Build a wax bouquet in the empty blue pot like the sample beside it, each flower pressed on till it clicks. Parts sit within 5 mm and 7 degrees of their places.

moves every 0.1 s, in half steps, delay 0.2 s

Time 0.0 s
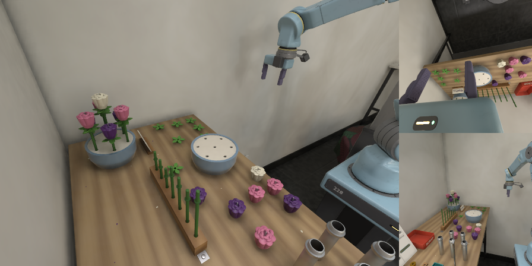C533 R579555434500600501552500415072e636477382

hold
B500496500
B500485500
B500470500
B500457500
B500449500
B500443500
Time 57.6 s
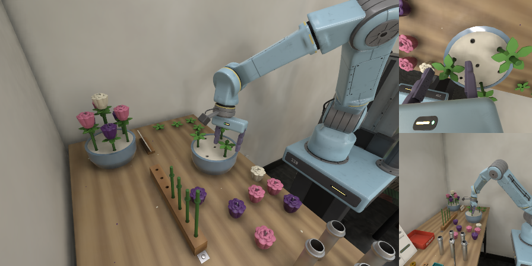C533 R517589379489597481414500552064e590497367

R497488503
R493476504
R493462498
R500456484
R508464455502500500500
R511482427502498500495
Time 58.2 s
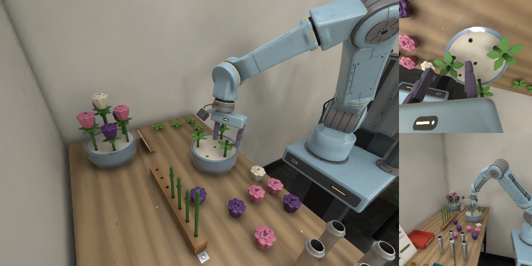C533 R516585379489598481414500552064e592496368

R513500407501498498500
R515514400501498498500
R515530398504498499500e519532440
R514540402e514538439
R514550410502498500500e507540443
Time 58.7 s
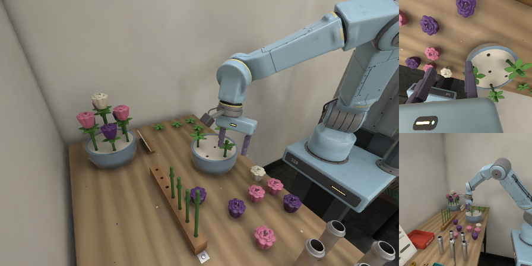C533 R519581360490598482414500551059e599497360

R512560421
R507564445502498500500
R503562470
R502546489
R501530498
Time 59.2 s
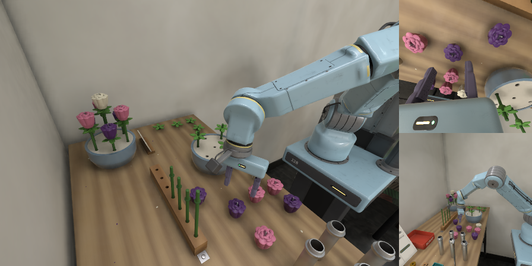C533 R522595338491598485413500549059e600508345

R500512500
hold
hold
hold
hold
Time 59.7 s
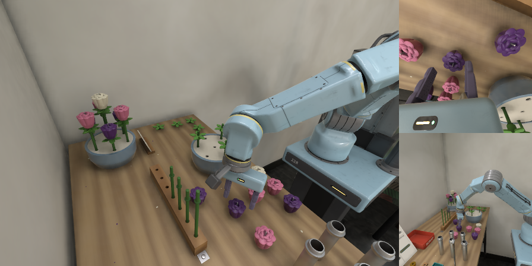C533 R522602336491598485413500549059e599511343

R500510500
R498522500498500500500
R500536500
R502540500
R505530497
R505514497500500500482
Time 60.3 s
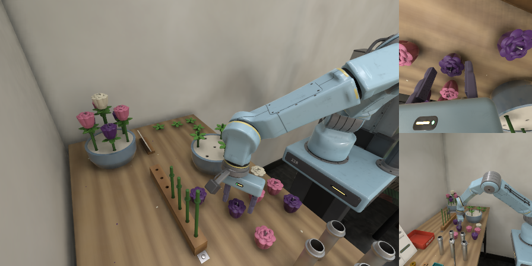C533 R522608336491598484413500549059e597513342

R503504497
hold
R500502500
hold
hold
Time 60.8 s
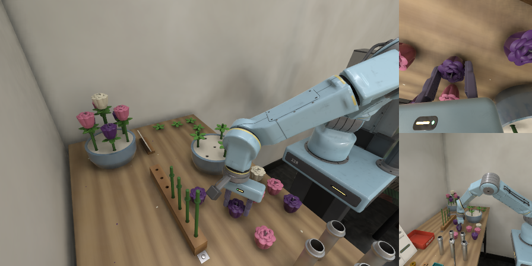C533 R523611336491598484413500549046e596515341

R500502500500500500493
R500502500500500500504
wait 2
R500488500
R500470502
R499442513
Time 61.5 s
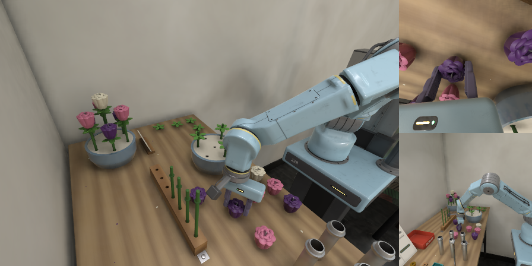C533 R523611336491598484413500549045e596515341

R497420523500502500500
R495410540500506500500
R495412555500508500500
R492418568500508500500
R491426576502508500500
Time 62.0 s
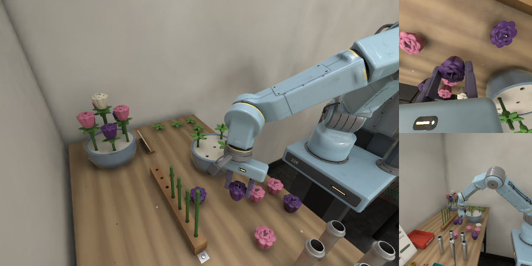C533 R523595341490598484414500551045e600506347

R491434582501508498500
R492442586500508498500
R491452591500506500500
R490466589500506500500
R492488572
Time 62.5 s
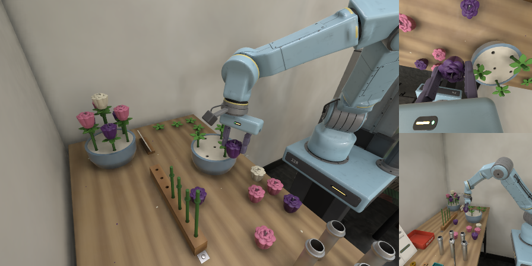C533 R521577359490598485417500556045e602494360

R494508553e484500512
R496518528
R498522509
hold
hold
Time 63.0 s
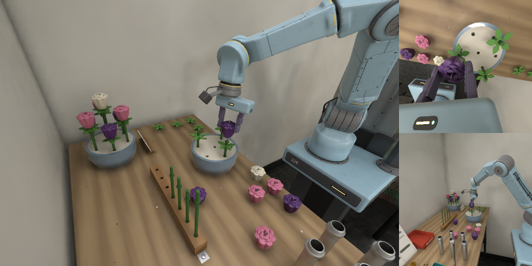C533 R519573378489598485419500559045e599492367

R500500500
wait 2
R502502500
R502506500
R501510498
R500512498
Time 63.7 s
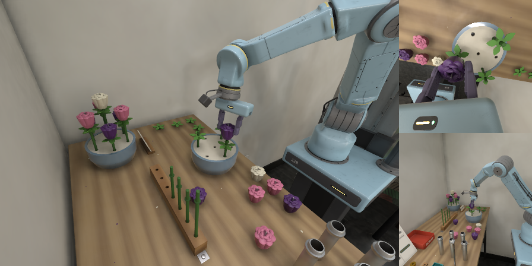C533 R519575379489598485419500559045e598493367

R500510500
R500510502
R500510500
R500512500
R500510500
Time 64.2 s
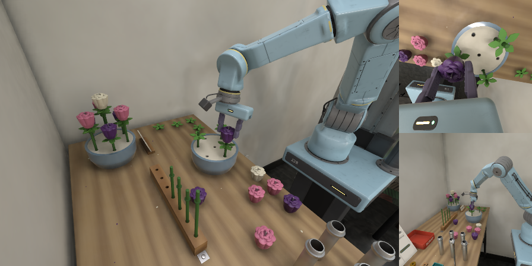C533 R519577378489598485419500559045e597493366

hold
hold
hold
R500506500
R500514500
R500518500
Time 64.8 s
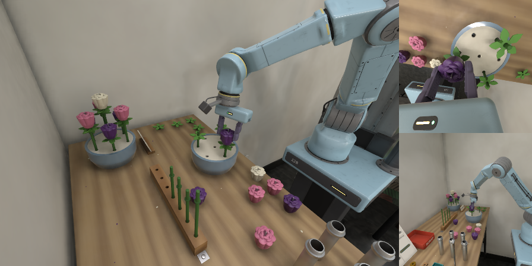C533 R519579378489598485419500559045e596494365

R500522498
R500522498
R500522498
hold
hold
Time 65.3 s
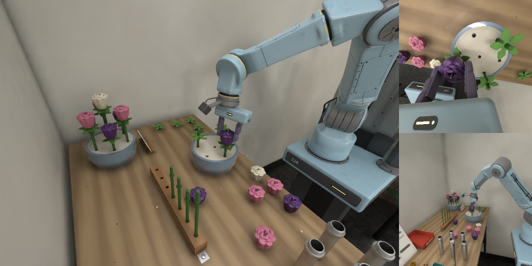C533 R519580378490598484419501559045e595494366

R500510498
R500502498505502503513
R500500500
R500500500502500501500
hold
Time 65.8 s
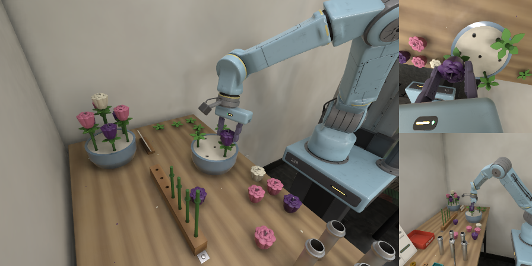C533 R519580378490598484420501559046e596494365

hold
hold
R495490503
R491478506
R497462503
R510452491
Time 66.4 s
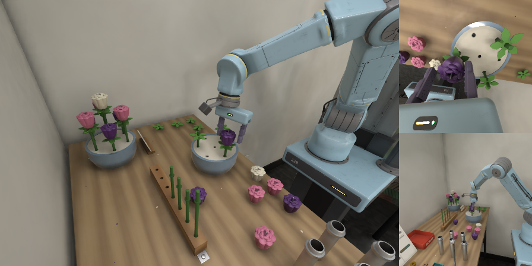C533 R519580378489598486420500559058e596494365

R532458470500496500500
R554472452500492500500
R570488438500490500500
R575502435500488500500
R576516432500486500500
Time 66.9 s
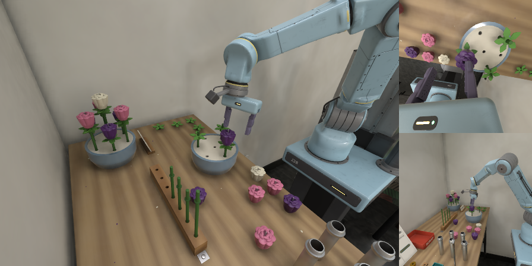C533 R523570375489598485418500558058e606489367

R576524432500484498500
R575532435500484498500
R571540438500484500500
R566550441500484500500
R561560444500486500500
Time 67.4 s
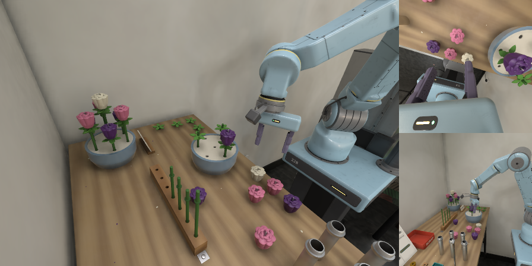C533 R545574355491598484411500546058e622485367

R552572452500488500500
R543578463500488500500
R524574480500492500500
R512566491500496500500
R503548497
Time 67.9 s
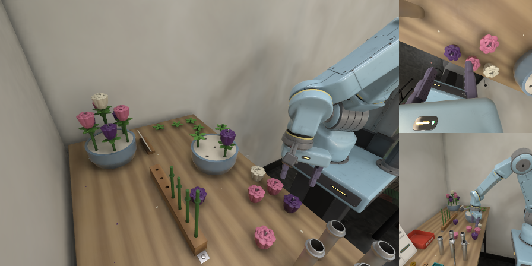C533 R559589342493598483406499535058e626488359

R500528500
R500512502
hold
R500500500
hold
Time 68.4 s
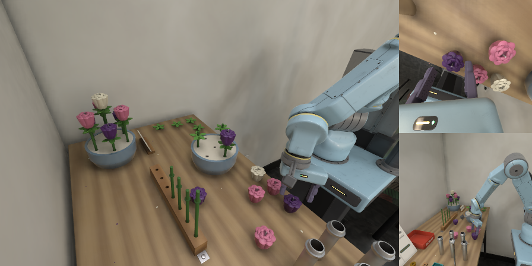C533 R562602340493598483405499532058e622492354

hold
R500510500
R500522498500498498500
R501534498
R504538499
R506528499
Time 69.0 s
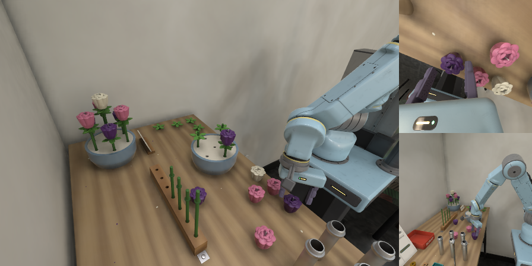C533 R562606340494598483405500531058e620494353

R506512499500500500482
R504504499
R501502498
hold
hold
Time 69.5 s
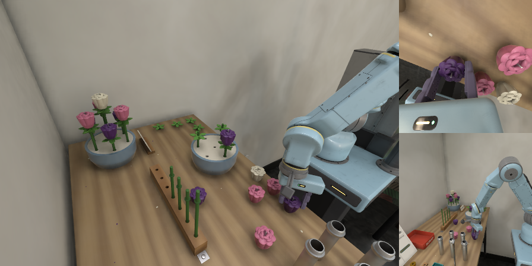C533 R563611340495598483405500531045e617496350

R500502500500500502494
hold
hold
R498488500
R498470500
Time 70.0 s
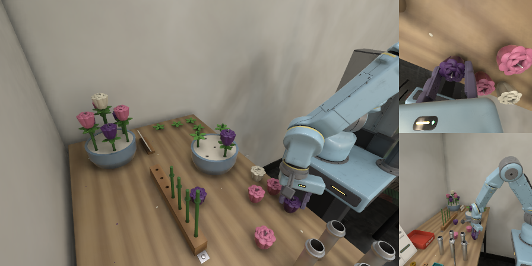C533 R563611339494598483405500531044e618496350

R495442503e530478524
R488422509
R476410518
R463410525
R451414534500500498500
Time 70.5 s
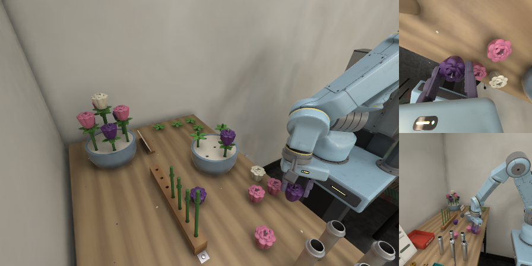C533 R561597341494598483405499531044e623491355

R444422540
R435432546
R431440547
R426446551
R423452555
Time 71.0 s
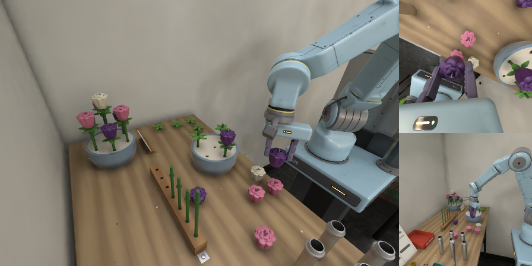C533 R548577350495598483405500531044e621485367

R419460556500498502500
R417466559
R415474559
R417482559
R415490559
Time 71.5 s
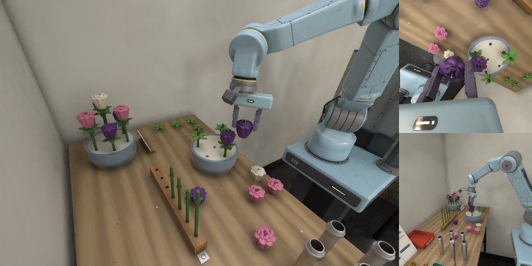C533 R527565365494598483405500530044e607487371

R415498559
R415512559
R425526555
R442542543
R463550527
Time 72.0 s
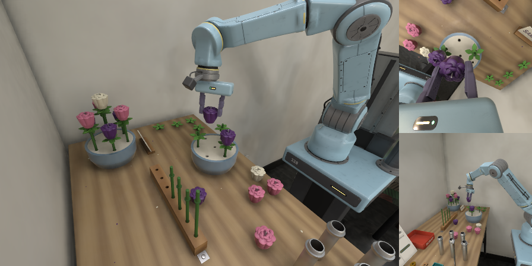C533 R505563382495598483405500530044e586496374

R482544512e475526492
R495528503
R501514498
R502504500502500500500
hold
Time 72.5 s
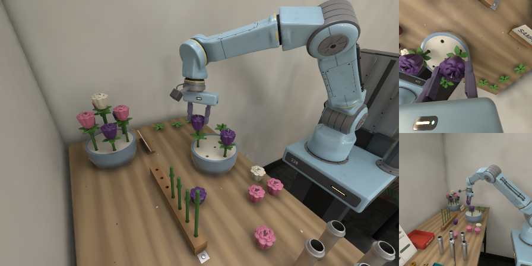C533 R495574388494598482405500530044e575504375

hold
hold
R500502502
R503504503
R503508505
R503508503
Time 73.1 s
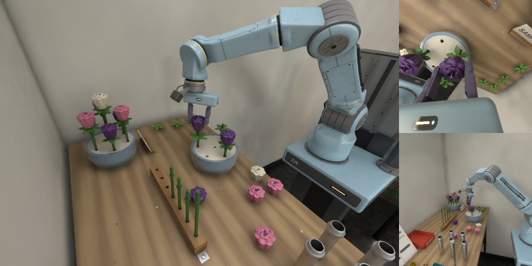C533 R496575389495598483405500530045e575504375

R500510502
R500510502
R500512502
R500512500
R500510500
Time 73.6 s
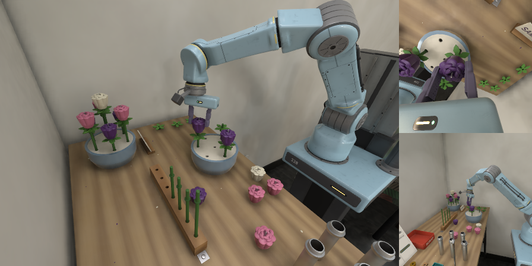C533 R496577389495598483405500530045e575504375

hold
hold
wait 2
R500508500
R500514500
R498518500
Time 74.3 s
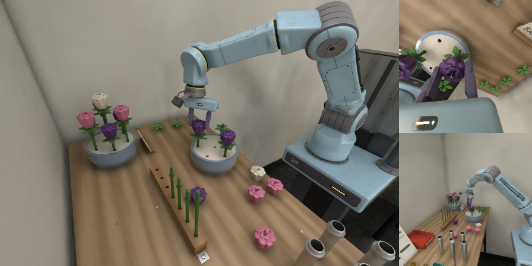C533 R496579389495598483405500530045e574505374

R498520500
R500520498
R500520498
hold
hold
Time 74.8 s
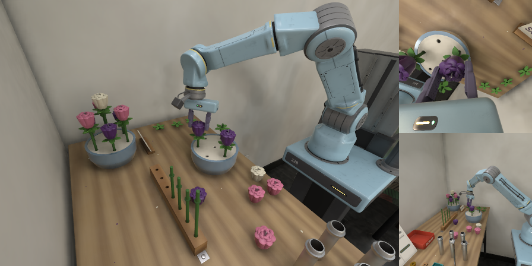C533 R496580390495598482405501531045e574505375

R500508498
R500500498502500501513
R500498498
hold
hold
hold
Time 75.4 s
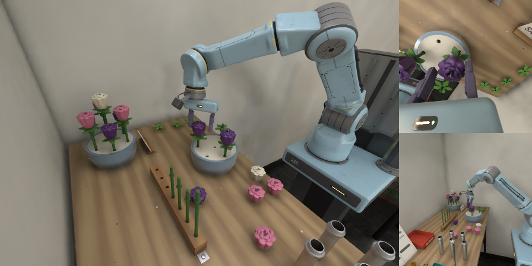C533 R496580389495598483405500531057e574505374

hold
R494488501
R490476502
R495462497
R503454487500496500500
R509462469500476500500
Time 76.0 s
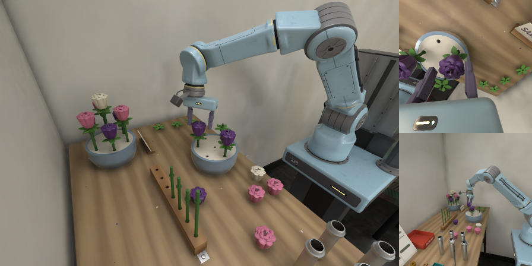C533 R495578390494598483405500531058e574505375

R512476454502456500500
R514488447502446500500
R517496449504442499500
R516502453504440499500
R514506454502438500500
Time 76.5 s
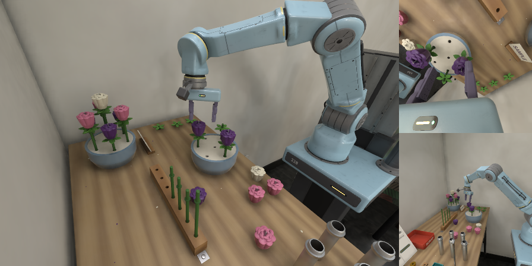C533 R497569381499599483400500504058e577502376

R513508458502440500500
R511508460502440501500
R511510460502440501500
R512512462502440501500
R510514465502440501500
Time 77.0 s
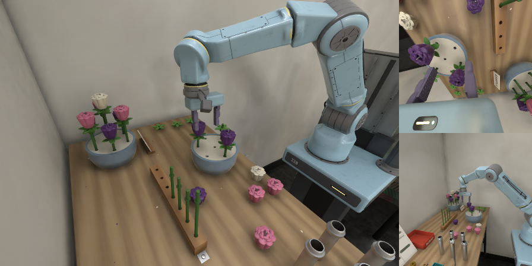C533 R501570369508599488414500449058e577502375

R510514465502440501500
R510516465502440501500
R510518465500440502500
R508518465501440504500
R509520467501442504500
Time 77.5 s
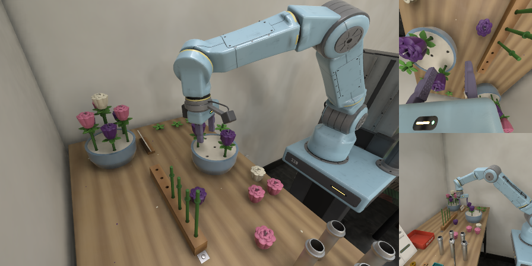C533 R503574359511599496455501410058e577503373

R509522467500442502500e500508484
R509526469500440502500
R507528470499440502500
R507528470499440502500
R506534472499440502500
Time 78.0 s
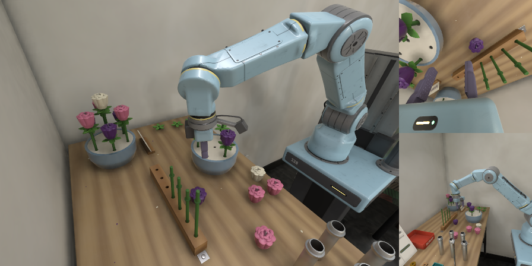C533 R506580350509600502511501401058e577505370

R508540471499440502500
R507544476499440502500
R503548479499444502500
R503554485499458502500
R502558491499474502500
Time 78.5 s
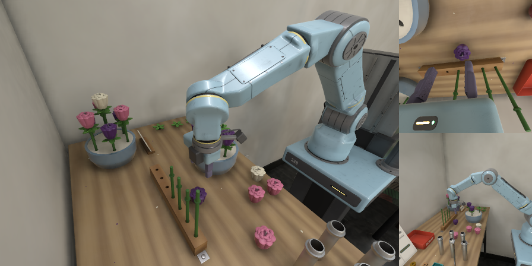C533 R507588343506600505558500419058e575508368

R501544496
R500528500500498500500
R500514500
hold
hold
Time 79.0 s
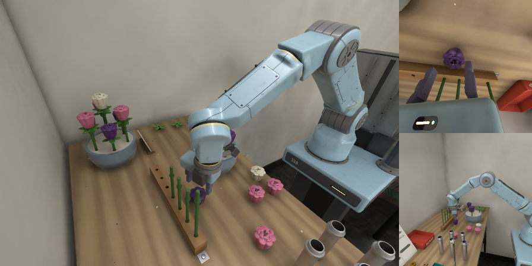C533 R508601340503600505579500438058e572512367

hold
hold
R498510499
R497520497498498500500
R496534499
R497540503
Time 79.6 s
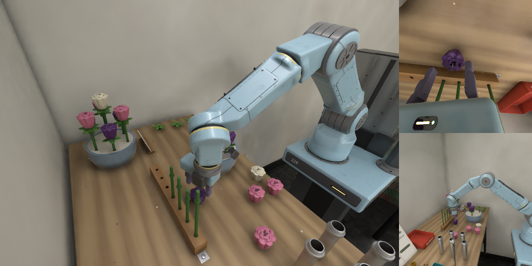C533 R508604339503600505579500438058e571512367

R495532503
R495514503500502500483
hold
R499502502
hold
